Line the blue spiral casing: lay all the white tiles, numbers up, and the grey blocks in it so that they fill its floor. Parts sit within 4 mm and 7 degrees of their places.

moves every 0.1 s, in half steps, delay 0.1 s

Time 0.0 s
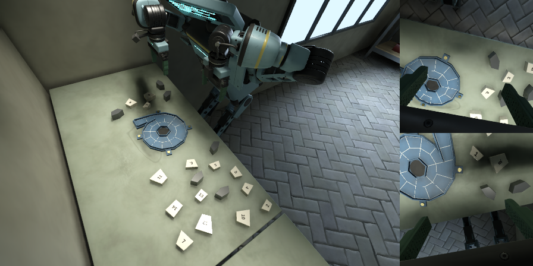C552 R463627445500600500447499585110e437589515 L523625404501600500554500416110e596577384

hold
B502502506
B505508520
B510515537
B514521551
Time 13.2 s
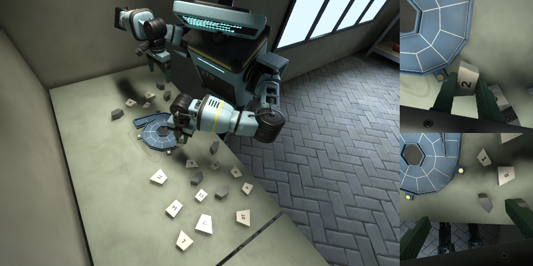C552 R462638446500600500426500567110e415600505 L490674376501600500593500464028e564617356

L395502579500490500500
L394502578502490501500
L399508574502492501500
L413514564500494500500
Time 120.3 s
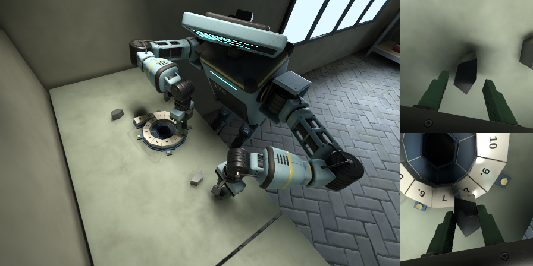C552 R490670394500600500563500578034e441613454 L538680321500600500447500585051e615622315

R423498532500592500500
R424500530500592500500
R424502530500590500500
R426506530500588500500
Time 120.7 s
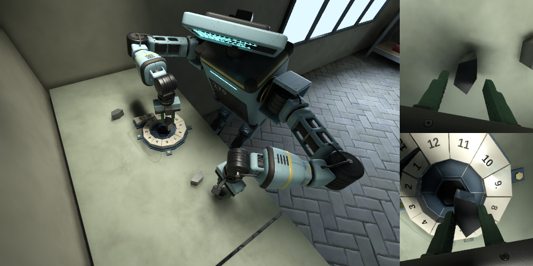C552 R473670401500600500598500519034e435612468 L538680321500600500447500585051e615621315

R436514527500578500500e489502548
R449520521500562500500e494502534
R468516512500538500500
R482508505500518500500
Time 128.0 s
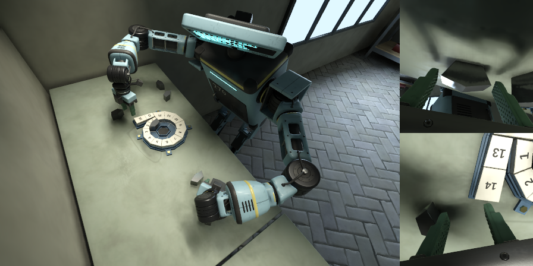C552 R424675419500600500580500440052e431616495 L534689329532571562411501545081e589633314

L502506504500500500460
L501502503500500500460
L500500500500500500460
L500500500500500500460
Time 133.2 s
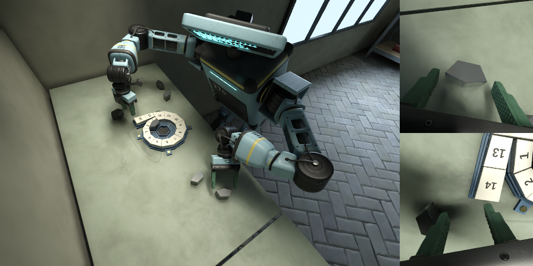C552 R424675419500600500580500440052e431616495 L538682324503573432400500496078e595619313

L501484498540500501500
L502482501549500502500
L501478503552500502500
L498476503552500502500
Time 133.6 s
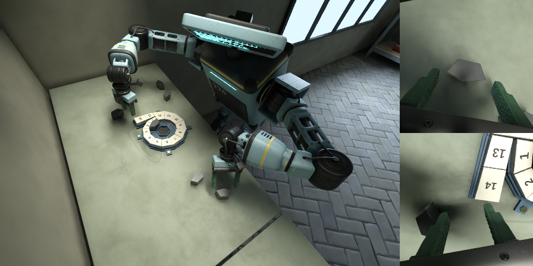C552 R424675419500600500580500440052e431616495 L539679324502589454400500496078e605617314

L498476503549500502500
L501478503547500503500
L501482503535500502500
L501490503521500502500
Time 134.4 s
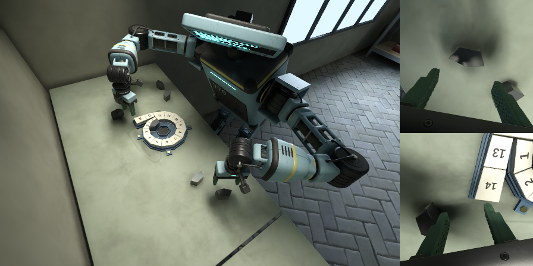C552 R424675419500600500580500440052e431616495 L538672324500600500400500495078e615617316

L500500500
R497500501 L500500500500498500500
R491500503500502500500 L500500500500494500500
R470502511500504500500 L499500497500480500500
R446506519500508500500 L501500496500458500500
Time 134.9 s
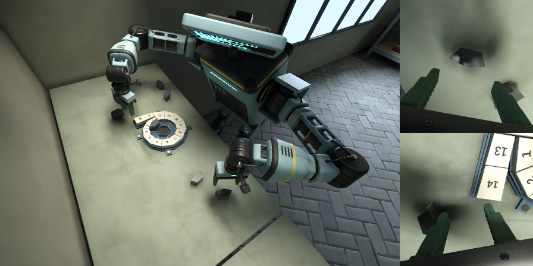C552 R421675420499600500579501439052e431616496 L539672324500600500401500488078e615617316

R430512525500510500500 L500500493500438500473
R424520526500510500500 L500500493501422498500
R439522522498508499500 L500500493503412499500e501494498
R465516512500506500500 L500500490502410501500
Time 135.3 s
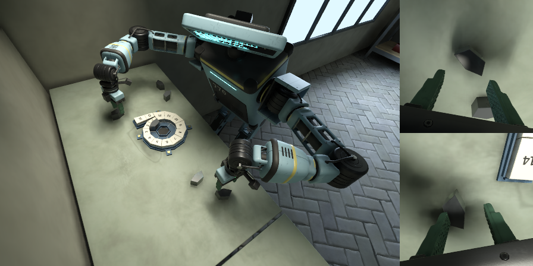C552 R407678424500600500575500434052e431618497 L539672323501600500417500444056e615618316

R484508506 L501502491500410500500
R494502501 L501508491501410498500
L500520493500416500500
L500532493500430500500e503504499
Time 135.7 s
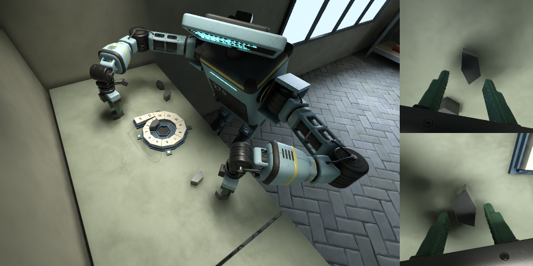C552 R404680425500600500574500433052e431619497 L539674321500600500472500404051e616617316

L499534494502450501500
L499524497502472501500
L501514498500488500500
hold
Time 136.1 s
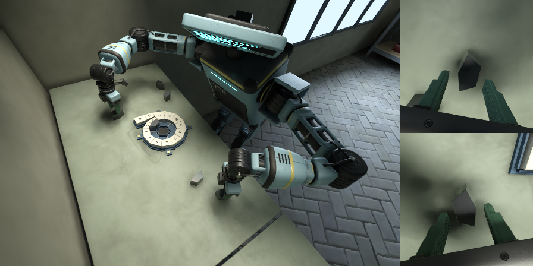C552 R404680425500600500574500433052e431619497 L539680320500600500504500400051e616619316

hold
L499500502500500500500
hold
L500500500
hold
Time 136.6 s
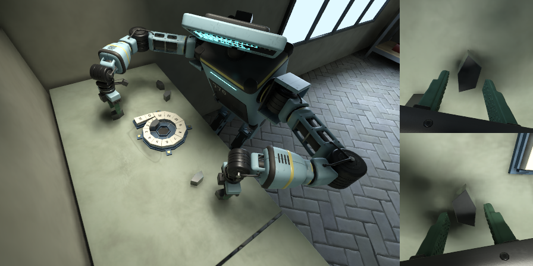C552 R404680425500600500574500433052e431619497 L539680320500600500504500400051e616619316

L501504498
L499510497
L499518497
L499520497
L499522497
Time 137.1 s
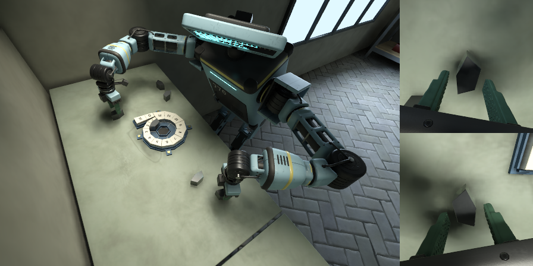C552 R404680425500600500574500433052e431619497 L539682320500600500504500400051e616620316

L500518500
L500512500
L500506500
hold
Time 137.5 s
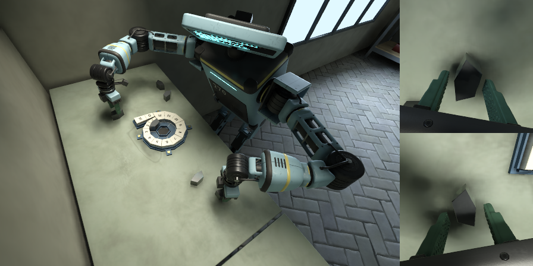C552 R404680425500600500574500433052e431619497 L539686319500600500504500400051e615621315

L500500500500500500460
L500500500500500500460
L500500500500500500460
L500500500500500500464
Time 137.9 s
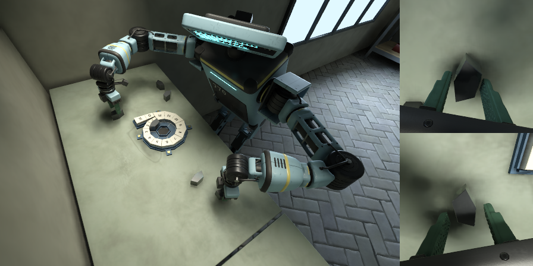C552 R404680425500600500574500433052e431619497 L539686319500600500504500400034e615621315

hold
hold
L500492500
L498478503
L490456510500492500500
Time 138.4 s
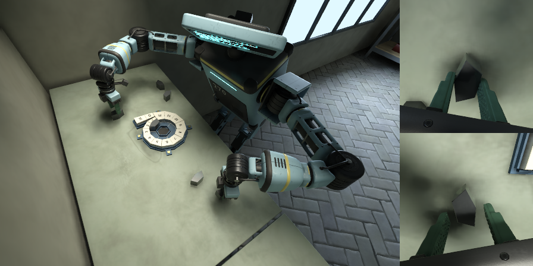C552 R404680425500600500574500433052e431619497 L539684320500600500504500400034e615621315

R500500500 L478438521500482500500
L455430542500468500500e450466492
L433436563501452498500e421458495
L418456577501440498500e401464496
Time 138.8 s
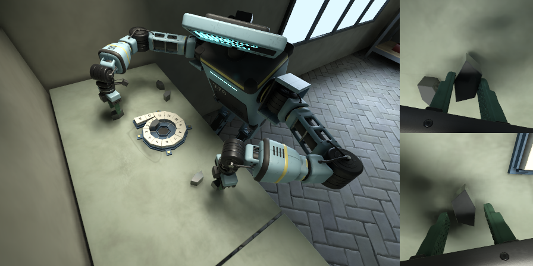C552 R404680425500600500574500433052e431619497 L531672326500600499523500403034e610616315

L408476585502432501500e390472502
L407490587502430501500e380474513
L407496587502430501500
L407500587503430499500
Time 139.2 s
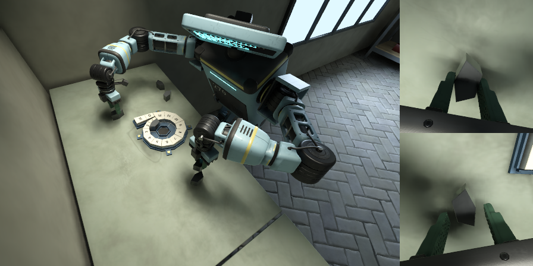C552 R404680425500600500574500433052e431619497 L509667347500600500572500431034e579608316

L404500587503428499500
L404498587500428500500e386486550
L406500588500430500500e390480563
L407498587500430500500
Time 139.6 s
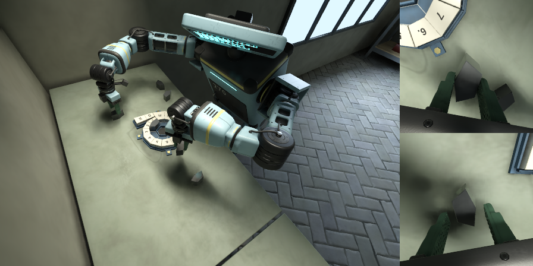C552 R404680425500600500574500433052e431619497 L490668364501600500596499472034e559606324

L407498587502428501500
L407502587502430501500
L409508583500432500500
L420514571500440500500e429508587
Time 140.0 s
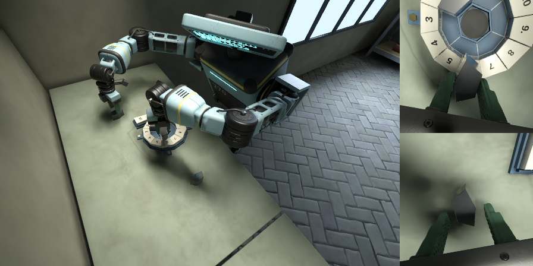C552 R404680425500600500574500433052e431619497 L469668383501600500597499524034e537605341

L437518557499452502500e450510570
L460514533499470502500e470510545
L481506514502486501500e485504521
L493504503502494501500
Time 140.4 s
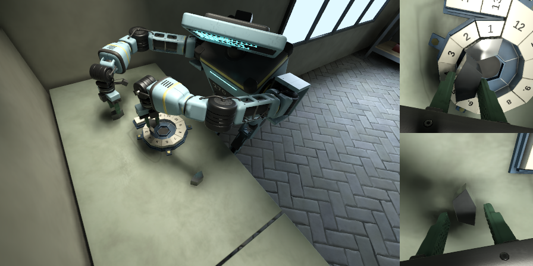C552 R404680425500600500574500433052e431619497 L457672394500600500585500553034e524608357

hold
hold
hold
hold
R500502500 L502502494500498500500
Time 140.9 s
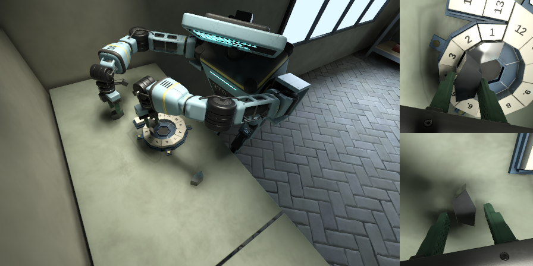C552 R404680425500600500574500433052e431619497 L457672394500600500584500554034e524608357

R499506502 L505504493
R499512502 L505506493500498500500
R499516502500502500500 L503508495
R499520502 L502510497500498500500
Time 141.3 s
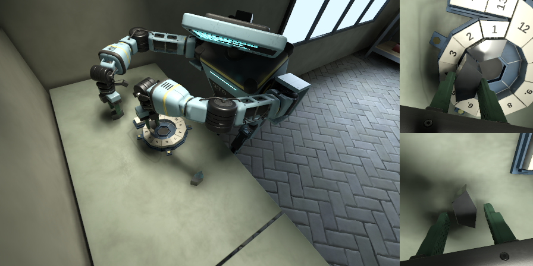C552 R404682426500600500574500432052e431620497 L458673393500600500584500555034e525608356

R499520502 L501514498
R500514500 L500518500
R500508500 L499520502
L499520502
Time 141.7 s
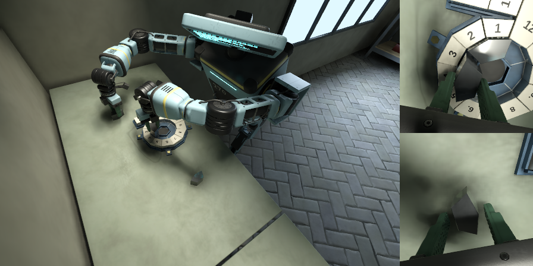C552 R404685426500600500573500432052e431621497 L458677392500600500583500556034e525610355

L499524502500502500500
L497524501
L497520501500502500500
L497516501500502500500
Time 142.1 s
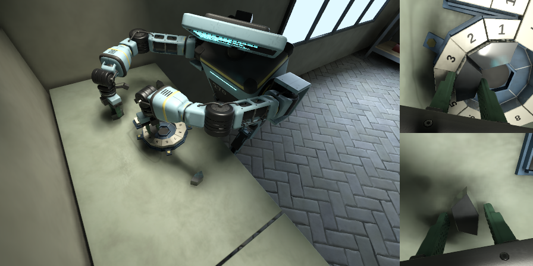C552 R404686426500600500573500432052e431622497 L457682393500600500584500555034e524613356

L500512500
hold
hold
hold
R500500500500500500460 L500502500500500500510
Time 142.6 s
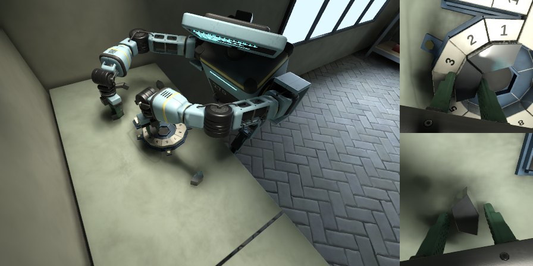C552 R404686426500600500573500432052e431622497 L457684393500600500584500554034e524615356

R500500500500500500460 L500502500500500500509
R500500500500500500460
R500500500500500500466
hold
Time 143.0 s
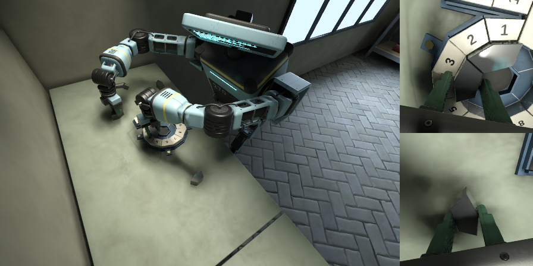C552 R404686426500600500573500432034e431622497 L457684393500600500584500554043e524615356

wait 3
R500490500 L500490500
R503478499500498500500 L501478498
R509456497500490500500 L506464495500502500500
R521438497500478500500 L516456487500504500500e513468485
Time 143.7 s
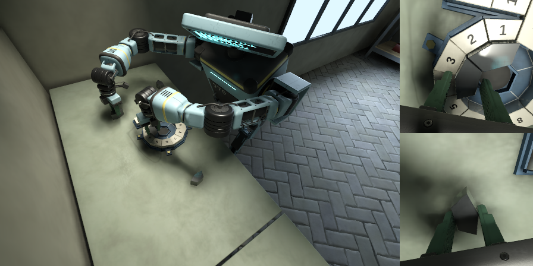C552 R404682426500600500575500433035e431620498 L457681392500600500584500554043e525612355

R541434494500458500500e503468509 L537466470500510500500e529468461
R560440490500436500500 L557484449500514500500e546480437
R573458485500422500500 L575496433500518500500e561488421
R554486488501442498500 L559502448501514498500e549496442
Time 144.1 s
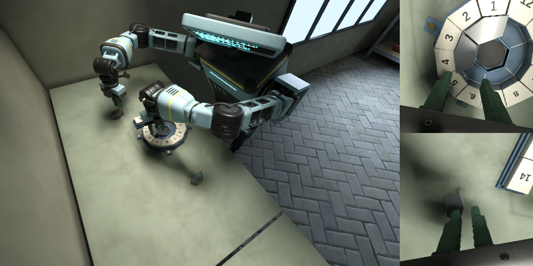C552 R412670424500600500591500459009e432615499 L465675386499600500588501548043e531608347

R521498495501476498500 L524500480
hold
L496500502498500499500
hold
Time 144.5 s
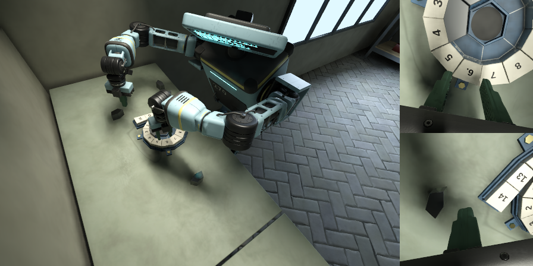C552 R419668423500600500599500485000e432614499 L472675380500600500591500542043e537607340

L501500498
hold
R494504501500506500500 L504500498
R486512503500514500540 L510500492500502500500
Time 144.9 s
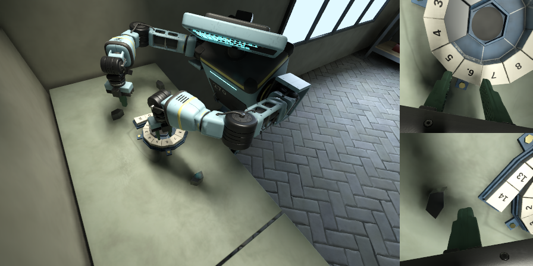C552 R419668423500600500599500484000e432614499 L472675379500600500591500542043e537607340

R469526506500534500540 L526500476500508500500
R450538509500554500540 L544500460500512500500
R444544511500562500531 L560500444500514500500
R447542510500560500500 L569500438500516500500e572494447
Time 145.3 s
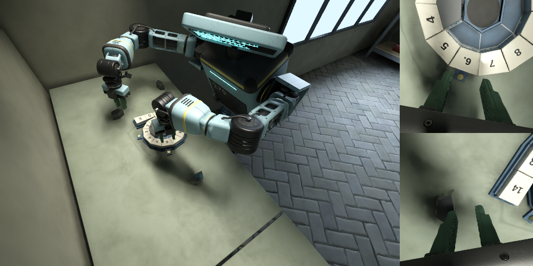C552 R413673424500600500592500460035e431616499 L478675375500600500593500538043e543607334

R462528506499542502500 L564500445500514500500e569494455
R481516504499522502500 L553498454500512500500e560496466
R492506502 L534500472500508500500
R497502501500502500500 L516500487
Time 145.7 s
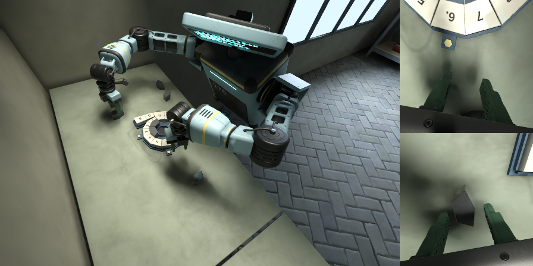C552 R404680426500600500574500432051e431619498 L493675362500600500596500527043e560606324

L505500493
hold
hold
hold
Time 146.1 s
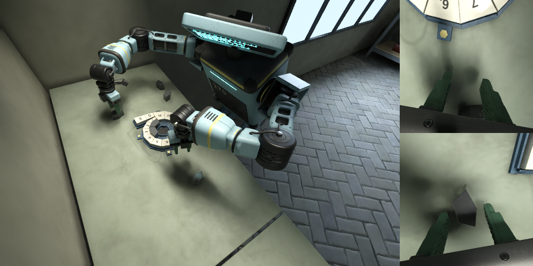C552 R404680426500600500573500432051e431619498 L494675360500600500596500526043e561606323

R500502500
R500506500
R499512502
R499516502
R500518500
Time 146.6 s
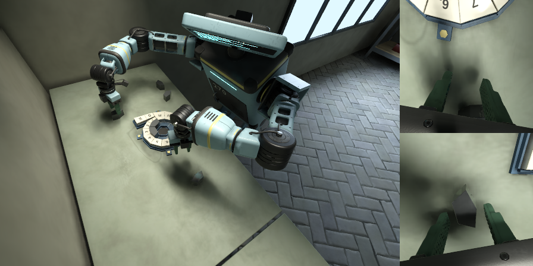C552 R404681426500600500573500432051e431620498 L494675361500600500596500526043e561606323

R500518500
R500514500
R500508500
hold
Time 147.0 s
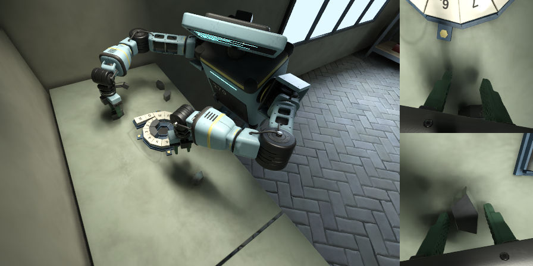C552 R404685426500600500573500432051e431621498 L494675361500600500596500526043e561606323

hold
R500500500500500500460
R500500500500500500460
R500500500500500500460
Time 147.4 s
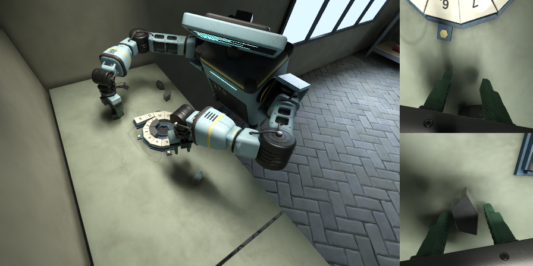C552 R404685426500600500573500432043e431621498 L494675361500600500596500526043e561606323

R500500500500500500464
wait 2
R500492500
R503478499500498500500
R509456497500490500500
